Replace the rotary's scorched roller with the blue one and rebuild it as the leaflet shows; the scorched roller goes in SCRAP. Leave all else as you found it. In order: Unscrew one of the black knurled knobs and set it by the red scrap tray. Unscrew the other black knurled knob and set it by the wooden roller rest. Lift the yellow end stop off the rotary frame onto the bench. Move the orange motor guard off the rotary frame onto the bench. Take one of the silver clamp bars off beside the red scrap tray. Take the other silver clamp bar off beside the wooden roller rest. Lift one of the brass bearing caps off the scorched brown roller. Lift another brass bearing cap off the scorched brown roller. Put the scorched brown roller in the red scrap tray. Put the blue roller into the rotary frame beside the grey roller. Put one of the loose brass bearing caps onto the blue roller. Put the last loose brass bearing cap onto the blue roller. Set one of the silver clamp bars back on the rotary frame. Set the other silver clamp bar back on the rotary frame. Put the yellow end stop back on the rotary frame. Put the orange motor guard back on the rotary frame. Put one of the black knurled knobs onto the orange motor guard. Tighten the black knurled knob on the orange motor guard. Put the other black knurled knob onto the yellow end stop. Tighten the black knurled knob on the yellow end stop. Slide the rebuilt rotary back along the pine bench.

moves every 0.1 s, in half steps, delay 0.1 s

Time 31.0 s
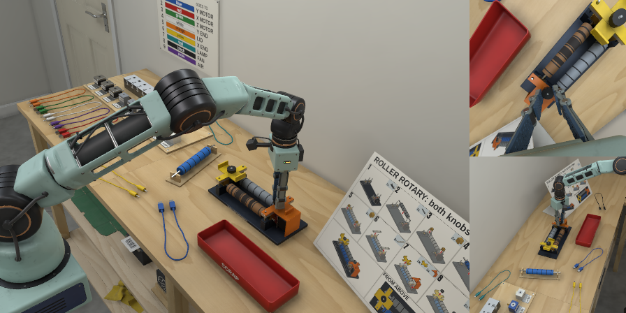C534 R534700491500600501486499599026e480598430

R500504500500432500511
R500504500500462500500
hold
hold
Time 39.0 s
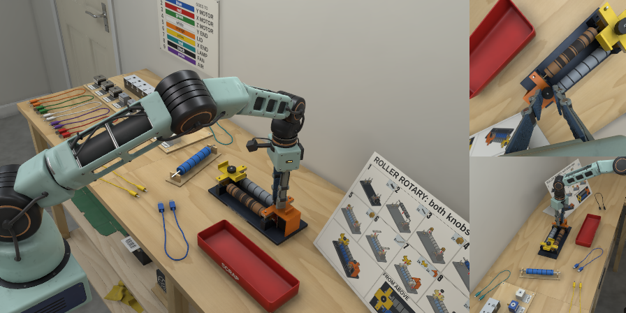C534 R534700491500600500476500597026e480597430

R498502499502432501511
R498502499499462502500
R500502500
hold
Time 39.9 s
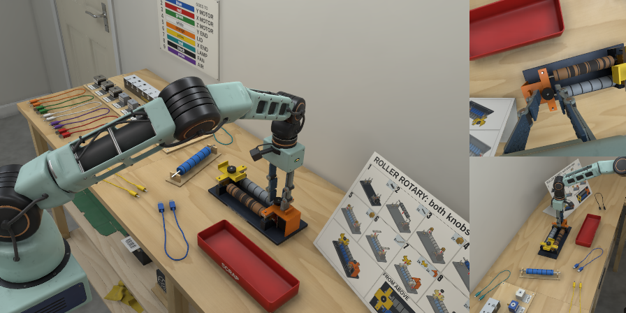C534 R534700491499600500441500581037e482599428

R500498500500610500500
R502498501500612500500
R500500500500610500500e490492515
R500500500500610500500
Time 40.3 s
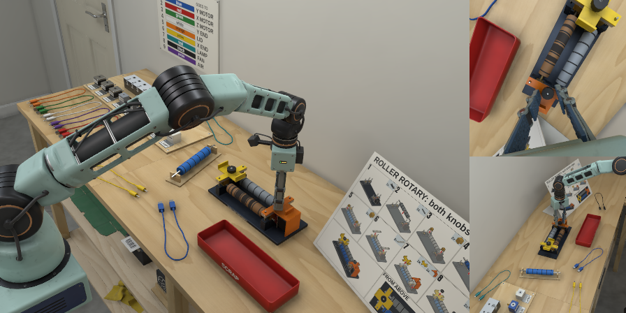C534 R534700491500600501509500600037e479596432

R501500498500612500500
R502498501500610500500
R500500500500610500500
R500500500500610500500
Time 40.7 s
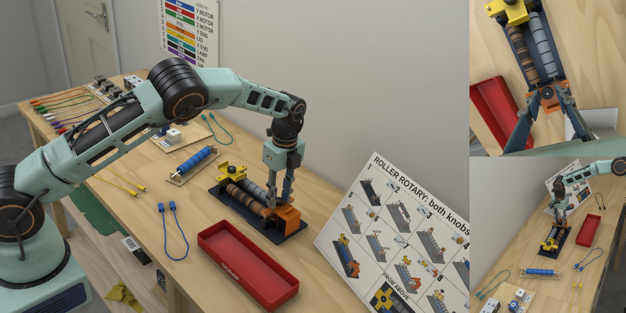C534 R534700491500600501586500551037e476594436

R501500498500610500500
R501498498498610499500
R498500499500610500500
R499500502500612500500
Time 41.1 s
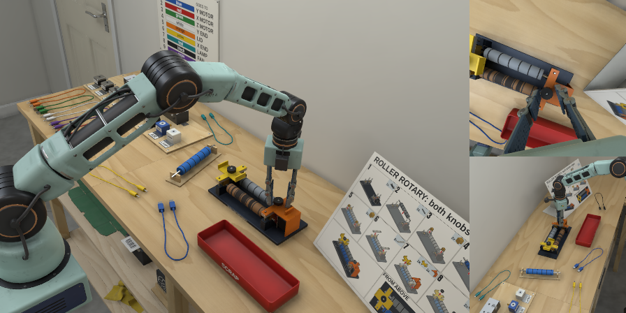C534 R534700491500600501596500471037e472592441

R500500500500610500500
R500500500500610500500
R498500499500610500500
R500498500500610500500
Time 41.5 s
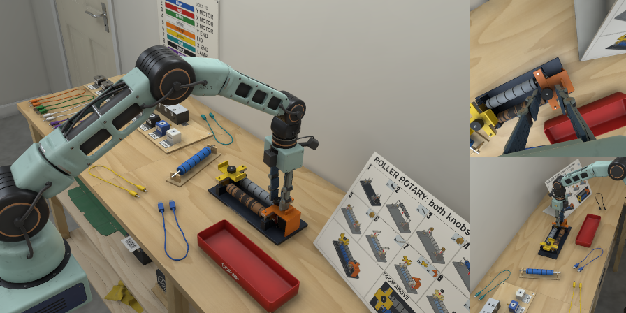C534 R534700491500600501542501409037e469591446

R500498500500610500500
R500500500500608500500
R500500500500610500500
R499500502500612500500
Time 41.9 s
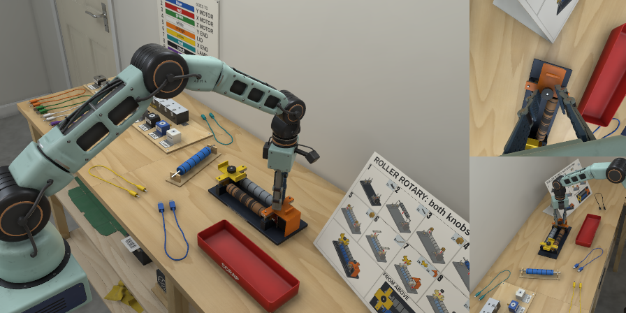C534 R534700491500600501471501404037e466592452

R499500502500610500500
R498502499500610500500
R500500500498610499500
R500500500498610499500
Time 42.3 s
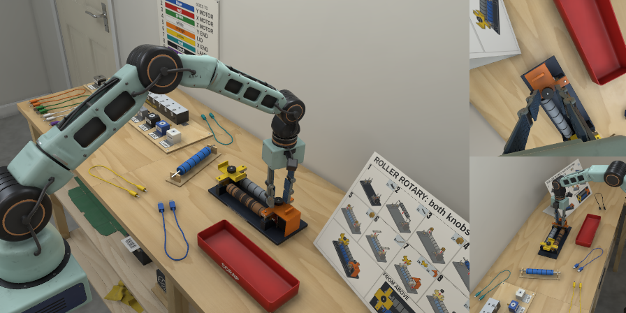C534 R534700491500600501405500467037e462593457

R501500503500610500500
R500500500500610500500
R500500500500606500500
R499500502500590500500
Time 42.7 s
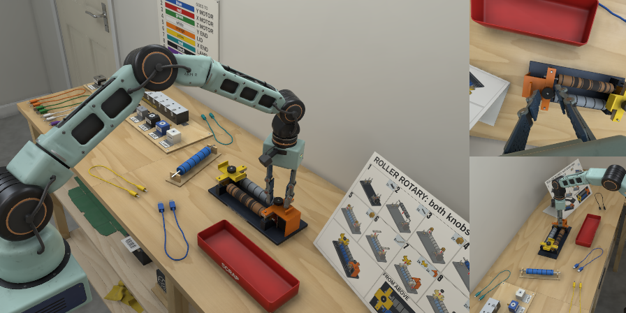C534 R534700491499600500408499539037e459595462

R499500502500568500500
R500500500500538500500
R500500500500512500500
hold
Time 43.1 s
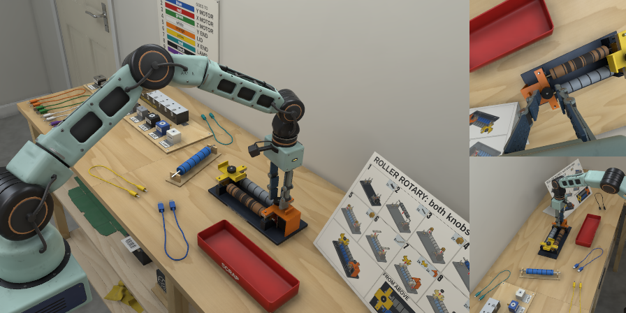C534 R534700491499600501448499585037e458597465

R500500500500500500463
hold
hold
hold
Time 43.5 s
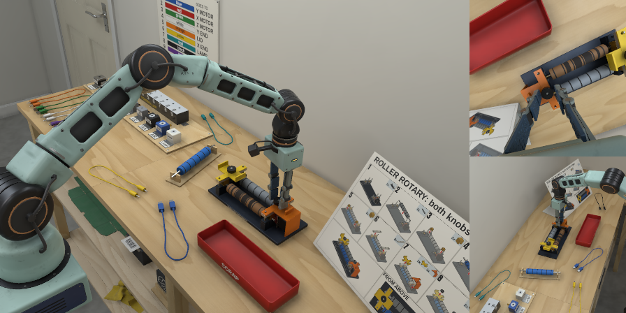C534 R534700491499600501449499586031e458597465

hold
hold
hold
hold
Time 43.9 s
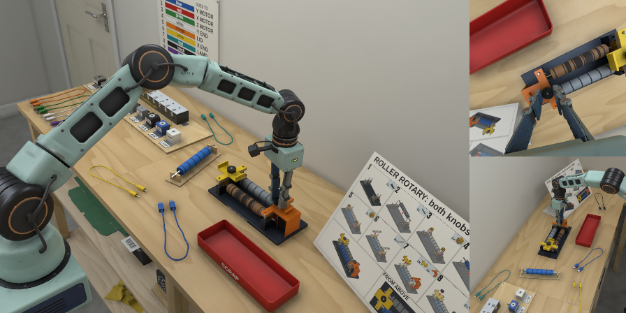C534 R534700491499600500449499586027e458597465

R500500500500452500500
R500500500500406500500
R500500500500392500500
R500500500500392500500
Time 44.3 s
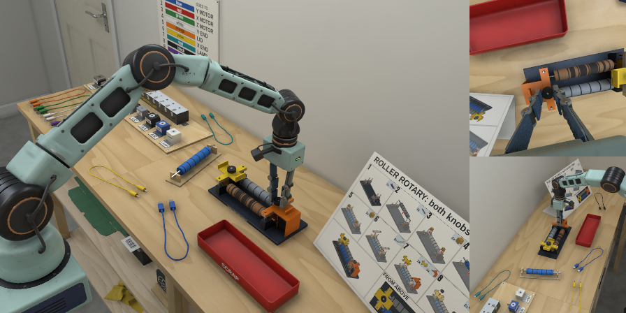C534 R534700491499600500422499563027e459596463

R500500500500388500500
R500500500500390500500
R500500500500390500500
R501502498500390500500
